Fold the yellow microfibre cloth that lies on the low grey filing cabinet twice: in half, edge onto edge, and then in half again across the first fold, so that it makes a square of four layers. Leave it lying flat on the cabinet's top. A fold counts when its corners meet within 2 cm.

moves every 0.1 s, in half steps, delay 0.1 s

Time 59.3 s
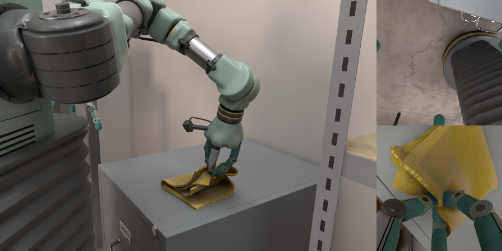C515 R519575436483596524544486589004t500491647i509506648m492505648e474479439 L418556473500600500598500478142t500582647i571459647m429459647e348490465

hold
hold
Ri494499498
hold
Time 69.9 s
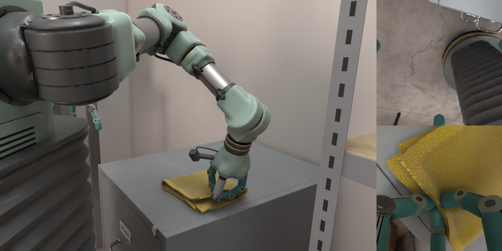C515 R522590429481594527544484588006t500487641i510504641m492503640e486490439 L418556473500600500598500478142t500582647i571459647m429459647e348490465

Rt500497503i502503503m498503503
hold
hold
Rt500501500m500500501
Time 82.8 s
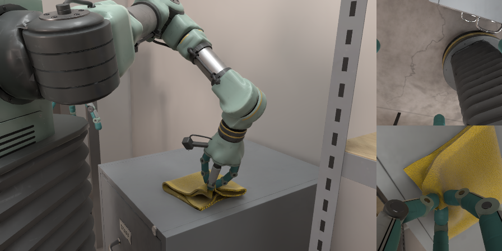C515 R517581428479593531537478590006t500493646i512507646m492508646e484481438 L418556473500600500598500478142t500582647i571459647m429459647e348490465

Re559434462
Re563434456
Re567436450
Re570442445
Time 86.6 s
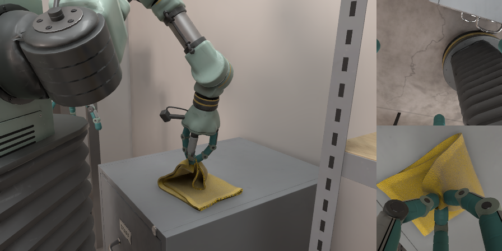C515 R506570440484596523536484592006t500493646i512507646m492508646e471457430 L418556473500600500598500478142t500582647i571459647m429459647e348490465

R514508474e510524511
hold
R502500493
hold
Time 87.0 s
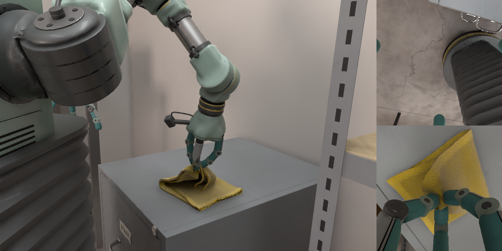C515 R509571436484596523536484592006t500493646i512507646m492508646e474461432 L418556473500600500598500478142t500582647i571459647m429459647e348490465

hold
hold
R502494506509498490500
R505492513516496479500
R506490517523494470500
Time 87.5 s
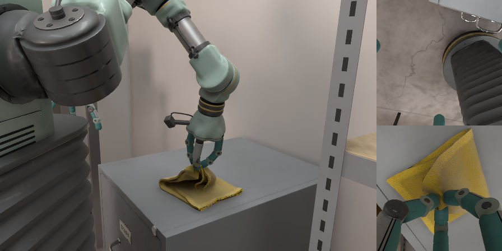C515 R509571436486596524535482592005t500493646i512507646m492508646e473461432 L418556473500600500598500478142t500582647i571459647m429459647e348490465

R507490519526494465500
R508490516528492465500
R510492516527492463500
R514496514527494463500
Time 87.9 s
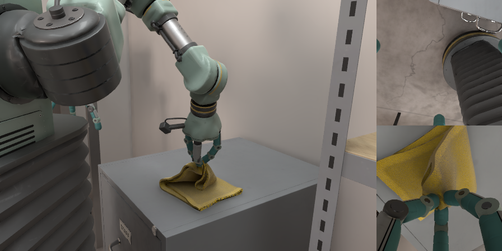C515 R510570440501593537527465589005t500493646i512507646m492508646e466463433 L418556473500600500598500478142t500582647i571459647m429459647e348490465

R515498512526494461500e450554520
R517500511526494461500
R516502509523494464500
R512502504518496472500
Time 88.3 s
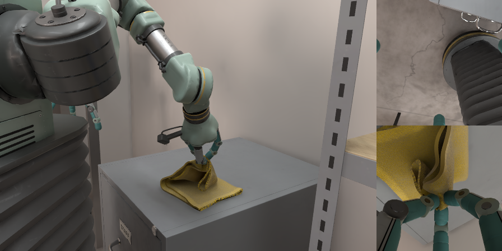C515 R513570443517585549516448584005t500494646i512507646m492508646e459470436 L418556473500600500598500478142t500582647i571459647m429459647e348490465

hold
hold
hold
hold
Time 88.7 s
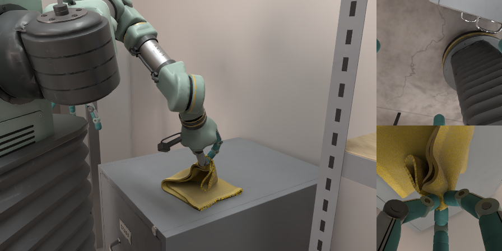C515 R515570443524580554509442581005t500494646i511507646m492508646e455476438 L418556473500600500598500478142t500582647i571459647m429459647e348490465

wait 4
R500496500501500497500
R498484505506498494500
R493474511515494488500e483502500
R490466519522492484500e487500498
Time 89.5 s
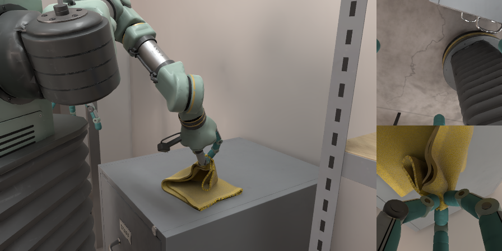C515 R514569444525579556508441580005t500494646i511507646m492508646e454477438 L418556473500600500598500478142t500582647i571459647m429459647e348490465

R489468521525490480500e487504500
R492476518520492484500e494504500
Rt500530477
R499492503
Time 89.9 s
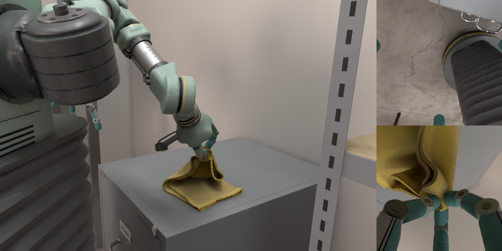C515 R513565447529570565499432573004t500494646i511507646m492508646e452477438 L418556473500600500598500478142t500582647i571459647m429459647e348490465

hold
hold
hold
R508504499
R518512502
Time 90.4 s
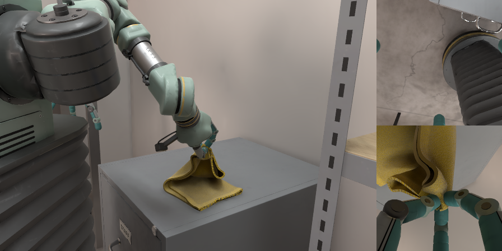C515 R513564448530569566498431572004t500494646i511507646m492508646e453477438 L418556473500600500598500478142t500582647i571459647m429459647e348490465

R527522503
R529526502499502503500
R530528500
R527528499
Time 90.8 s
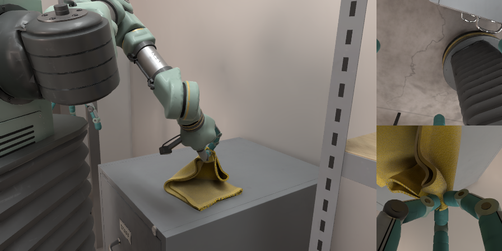C515 R516567449529569566498431572004t500494646i511507646m492508646e456480439 L418556473500600500598500478142t500582647i571459647m429459647e348490465

R524530496501502502500
R521526494501500502500e534524507
R515518495
R509508495501500502500
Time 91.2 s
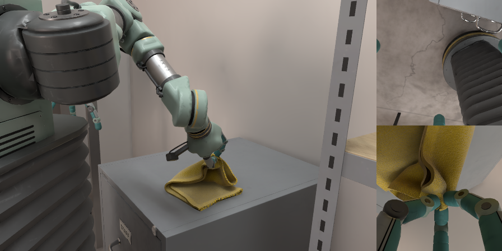C515 R520572449529570566500431573004t500494646i511507646m492508646e461484440 L418556473500600500598500478142t500582647i571459647m429459647e348490465

R503502497
hold
hold
R485498495495500510500
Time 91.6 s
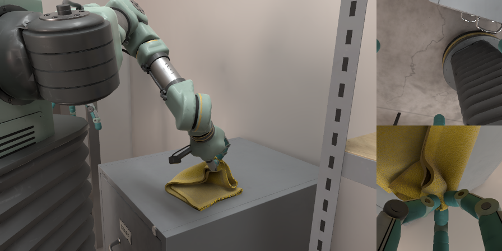C515 R521573448528570566501431573004t500494646i511507646m492508646e463485441 L418556473500600500598500478142t500582647i571459647m429459647e348490465

R474498492489502521500
R464498488484502531500
R460500483482504538500
R460506478481504541500e537440485
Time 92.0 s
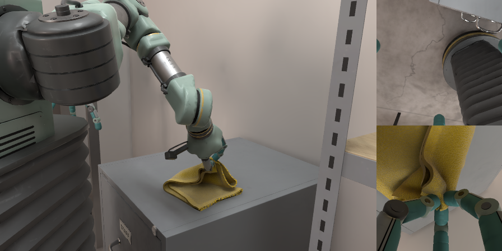C515 R517574447521576562508436576004t500494646i511507646m492508646e464480440 L418556473500600500598500478142t500582647i571459647m429459647e348490465

R463510475479504542500e545446484
R472514474478504538500
R477514477481502535500e537478491
R485510482485502524500
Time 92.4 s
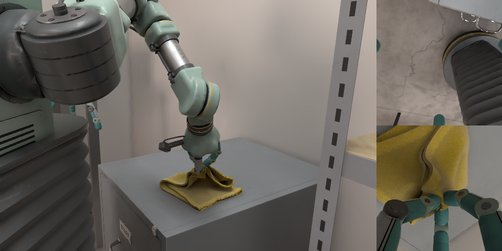C515 R511576444506585552522448582004t500494646i511507646m492508646e470472437 L418556473500600500598500478142t500582647i571459647m429459647e348490465

Rm534477466
R497500492
hold
hold
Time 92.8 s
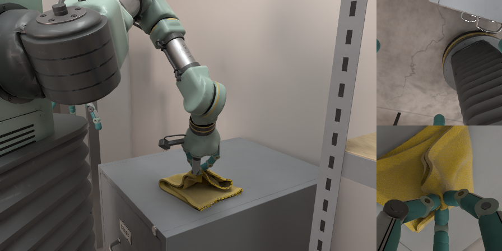C515 R510577442499588548527454585004t500494646i511507646m492508645e473471437 L418556473500600500598500478142t500582647i571459647m429459647e348490465

hold
R499498498
hold
R504500488498502505500e507510502
R511502477496502512500e518518504
R518504468493504517500e529524504
R522504462494504519500e537528504
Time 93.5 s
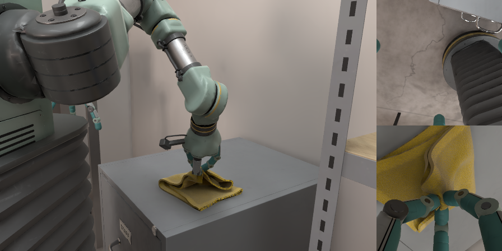C515 R510577441498588547528455585004t500494646i511507646m492508645e474471437 L418556473500600500598500478142t500582647i571459647m429459647e348490465

R521504465494504519500e534526505
R519502465493504517500e531524504
R513500476e523516500
hold
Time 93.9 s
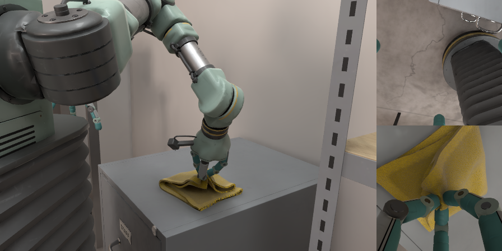C515 R513578436491589545534461586004t500494646i511507646m492508645e480475437 L418556473500600500598500478142t500582647i571459647m429459647e348490465

hold
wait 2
R499498496
R502500493499500503500
R506500487
